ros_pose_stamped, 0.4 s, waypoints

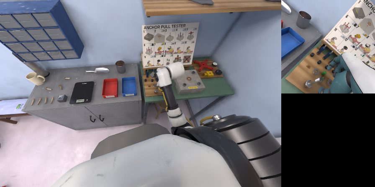R 435 -279 987, 0 0 -100, 99 -11 0, 32, tips 16 14 124, 15 79 125, 6 44 74, -10 40 66, -21 39 60. Base. Camera 56 -25 1530, 50 -16 -85, -30 -95 0
pose: {position: {x: 0.4349, y: -0.2791, z: 0.9873}, orientation: {x: -0.746, y: -0.666, z: 0.001, w: 0.000}}
gripper: {position: 0.0322}
thumb: {thumb_x: 0.0155, thumb_y: 0.0144, thumb_z: 0.1240}
index: {index_x: 0.0153, index_y: 0.0792, index_z: 0.1253}
middle: {middle_x: 0.0064, middle_y: 0.0438, middle_z: 0.0741}
ring: {ring_x: -0.0100, ring_y: 0.0402, ring_z: 0.0660}
little: {little_x: -0.0214, little_y: 0.0394, little_z: 0.0596}
base: {forward: 0.0000, left: 0.0000, turn_left: 0.000}

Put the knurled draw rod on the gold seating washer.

pose: {position: {x: 0.4357, y: -0.2779, z: 0.9861}, orientation: {x: -0.746, y: -0.666, z: 0.001, w: 0.000}}
gripper: {position: 0.0326}
thumb: {thumb_x: 0.0154, thumb_y: 0.0146, thumb_z: 0.1241}
index: {index_x: 0.0153, index_y: 0.0796, index_z: 0.1253}
middle: {middle_x: 0.0064, middle_y: 0.0439, middle_z: 0.0737}
ring: {ring_x: -0.0101, ring_y: 0.0404, ring_z: 0.0657}
little: {little_x: -0.0211, little_y: 0.0395, little_z: 0.0597}
base: {forward: 0.0001, left: -0.0001, turn_left: 0.000}
